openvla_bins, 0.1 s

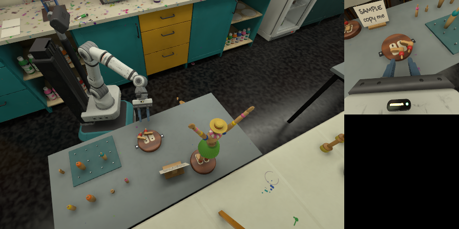R -164 30 1031, 9 99 10, -99 9 -6, 35. Base. Camera 1662, 1 -57 -82

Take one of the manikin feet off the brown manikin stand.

128 128 128 128 128 128 81 128 128 128
